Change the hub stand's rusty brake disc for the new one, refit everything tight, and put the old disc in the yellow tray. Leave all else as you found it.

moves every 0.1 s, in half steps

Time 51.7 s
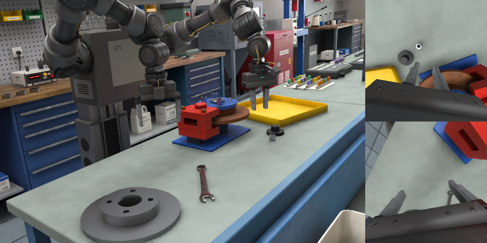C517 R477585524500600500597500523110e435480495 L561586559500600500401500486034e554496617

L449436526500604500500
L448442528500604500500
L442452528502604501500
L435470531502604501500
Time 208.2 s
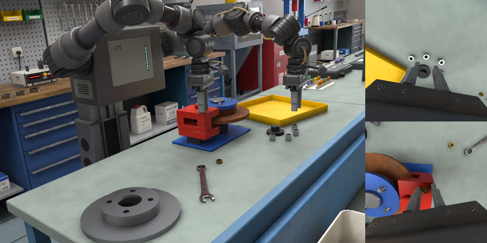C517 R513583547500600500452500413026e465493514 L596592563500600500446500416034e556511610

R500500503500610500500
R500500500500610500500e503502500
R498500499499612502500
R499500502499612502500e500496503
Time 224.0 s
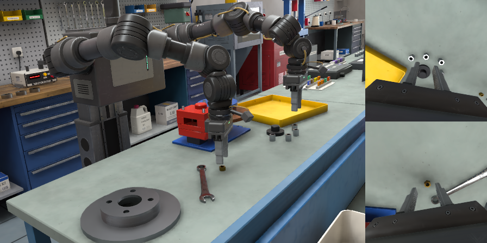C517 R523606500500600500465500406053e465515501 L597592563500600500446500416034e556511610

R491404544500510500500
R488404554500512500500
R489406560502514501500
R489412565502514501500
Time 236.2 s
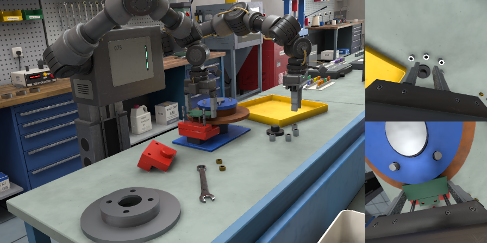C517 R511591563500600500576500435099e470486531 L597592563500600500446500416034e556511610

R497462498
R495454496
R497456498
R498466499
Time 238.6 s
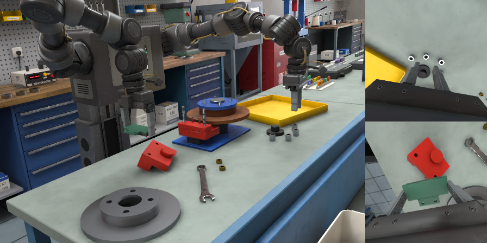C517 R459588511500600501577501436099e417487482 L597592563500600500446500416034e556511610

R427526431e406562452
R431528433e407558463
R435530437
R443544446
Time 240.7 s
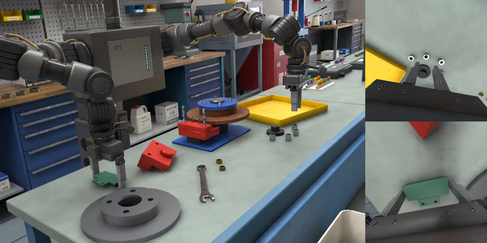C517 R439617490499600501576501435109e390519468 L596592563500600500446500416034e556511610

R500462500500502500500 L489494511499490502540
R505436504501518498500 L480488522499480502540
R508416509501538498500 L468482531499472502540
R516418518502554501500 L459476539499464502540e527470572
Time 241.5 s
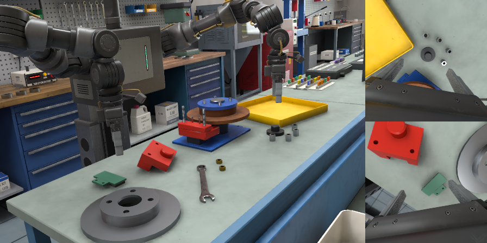C517 R448592500501600503518503402109e397503472 L581584577498600497491496401110e565500637

R575472574503588500500e592464521 L446474549499454504500e507474566
R576472578504592501500e596466527 L445474551499454507500e502472565
R575470576504592501500e591468533 L445476551499452507500e502482562
R575470576504592501500e587470538 L442482551499452507500e505494562
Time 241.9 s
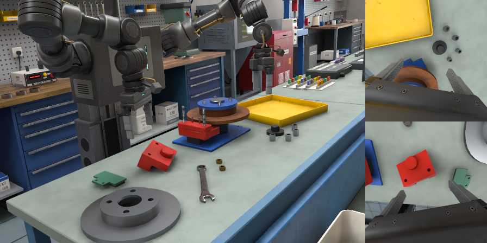C517 R464586516503600504453505412109e417495478 L569578587496600494526495403110e565495651

R576470575506592502500e585472541 L442488551499454507500e500490558
R576470575507592501500e581474546 L444494552501454508500e496484558
R576472575506590502500 L444496552501454508500e497492553
R575474576506590502500 L446498547501458508500e500502548
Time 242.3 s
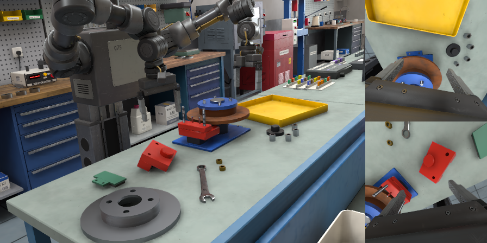C517 R481580532504600506408507460109e435489488 L557577598494600492557497418110e565493664

R576478578508592503500 L452500539501462506500e501504541
R576486578508592503500 L460502525501472506500e498502522
R576492575508590503500 L463500509501480506500
R578496576509588502500 L461500488502488504500
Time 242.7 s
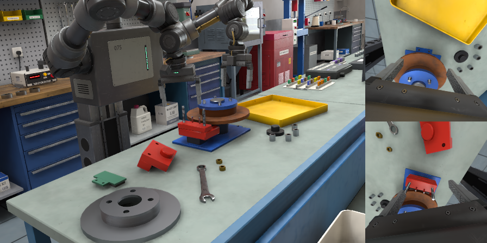C517 R497576549506600507404504527109e452488501 L548577604493599490574499433110e565494669

R576500575509580502500 L461502472502494501500
R570502573506554502500 L467508467
R562506566503528502500 L474518472
R547522554 L482530481
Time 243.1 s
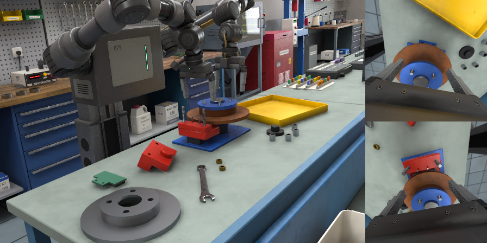C517 R512576565507599509423500564109e466492515 L541579598493599491576500435110e565493661

R530538536501502498500e533522533 L487536487
R513542515 L493532492
R505538504 L497522495
R500526500 L497514498
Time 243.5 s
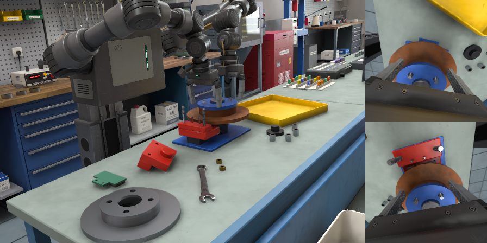C517 R517585570508599509424500565109e471497520 L539585596492599491576500435110e567497656

R500514500 L498510499
R499506502 L499508502
hold
L500502500
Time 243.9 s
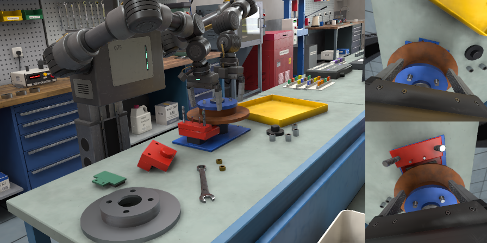C517 R517587570508599509424500565109e472499520 L539587596492599491576500435110e567498656

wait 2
R500500500
hold
R503500502 L498498496
R506500505 L493498492
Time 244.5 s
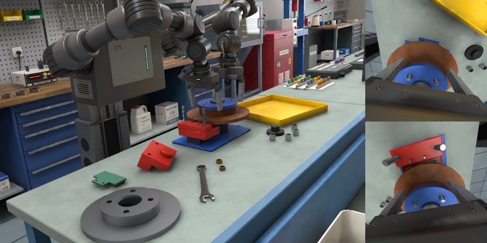C517 R517587571508599509424500565109e472499520 L539587595492599491576500435110e567498655

R509502507 L491498488
R510502510 L491500488
R507500511 L492500491
R507498508 L492498491
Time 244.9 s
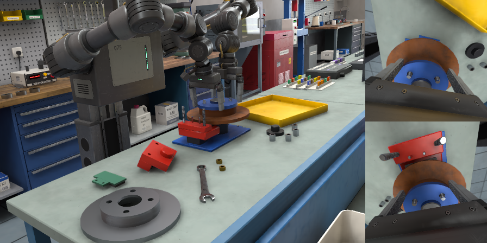C517 R518587572507599509424500565110e474499522 L537587594493599492576500435110e567498653

R507492508 L492494491
R507486508 L492486491
R507476511 L492478491
R507468511 L491470493
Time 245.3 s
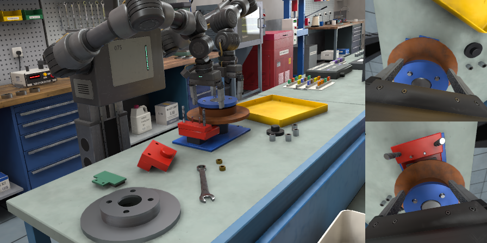C517 R519584572506599508424500565110e473498523 L537584594493600492576500435110e566496652

R507462511 L491464493
R505460509 L492460491
R505462509 L492462491
R507468511 L492468491
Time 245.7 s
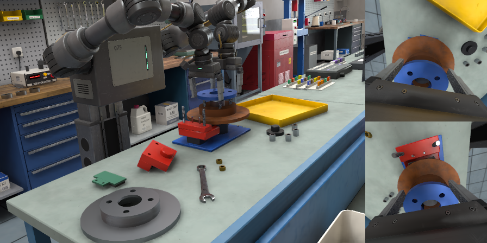C517 R518577572506600508424500565110e472493524 L537577594494600493576500435110e564492654

R508478509 L493478492
R508488509
hold
L492498491
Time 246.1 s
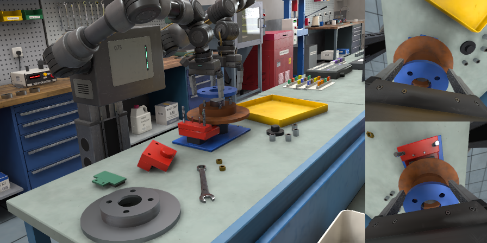C517 R519576572506600508424500565110e471492524 L537575594494600493576500435110e564491655

R507496508 L491498488
R511496496 L497496478
R519496479 L505496461
R530496452 L515496435
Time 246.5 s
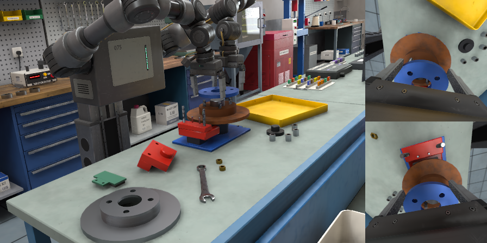C517 R520576567506600508424500565110e470492523 L539575590493600492576500435110e564491652

R537496433e486500476 L524496414
R542496421e487500477 L528496403
R543494419e490504480 L528496400
R542496421e495508483 L528496403
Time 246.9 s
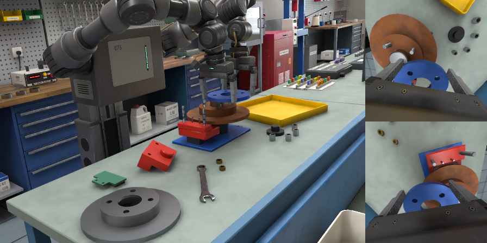C517 R528575549506599508424500565110e468492519 L547575571493600493576501435110e561492638

R543496422e499510489 L528498403
R542498424e502510494 L527498404
R539502427 L526502409
R535516439 L520516419
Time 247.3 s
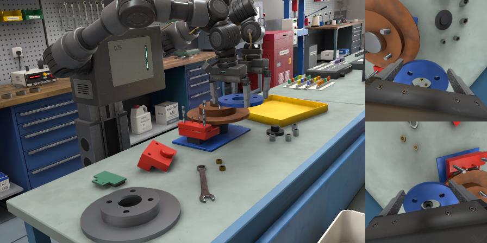C517 R536576530507599508424500565110e469494518 L554576553493599493576501435110e555493621

R531534451 L516534431
R528554458 L515554438
R527570463 L513570441
R522582472 L509582453
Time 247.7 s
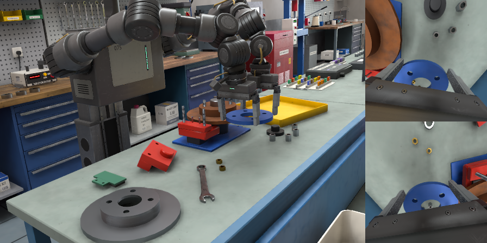C517 R540589520507599508424500565110e473504517 L559589542493599493576501434110e552503608

R516588482 L503588464e497560468
R512588494 L498586476e502558478
R509584502 L496582482e500558480
R508574506 L494574488
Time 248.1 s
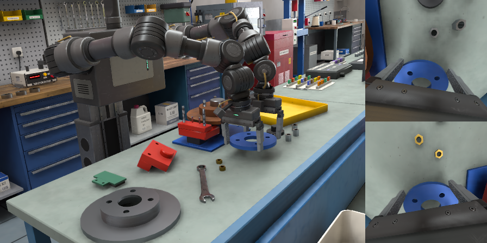C517 R542608516507599508424500565110e476518516 L560608539493599493576501434110e551516602

R507560508 L493560489
R505540509 L492540491
R504522511 L492522494
R501508506 L497508498
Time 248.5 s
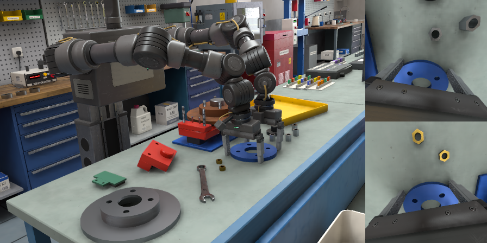C517 R542616516507599508424500565110e477525516 L561616538493599492576500434110e551522601

R497502500 L502502504
R492502494 L508502509
R489500489 L511502511
L507500508
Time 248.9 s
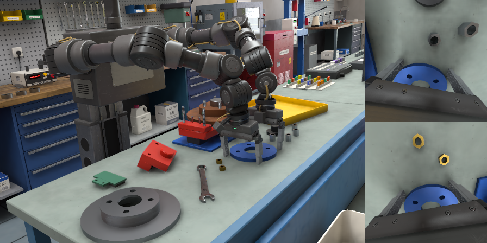C517 R540616515508599509424500565109e475524513 L562616540492599491576500435110e553523603

hold
hold
R500500500
R500498500 L500496500
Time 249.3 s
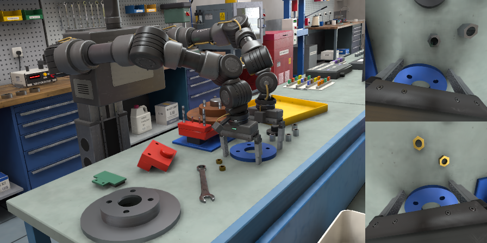C517 R540616514508599509424500565109e475524513 L562616540492599491576500435110e554523603

R498486499 L502484501
R496468499 L500468503
R491444508 L501440506
R487428520e483440492 L500416510
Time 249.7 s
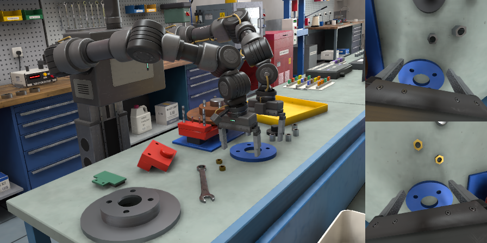C517 R539608515508599509424500565109e473519512 L563607541492599491576500435110e554518605

R483416535e479430494 L496402515499498502500
R480414548503500500500e477434494 L490402523
R481414554e475436496 L484406536499500502500e507430549
R480416555503500500500 L478416551499500502500e514434564
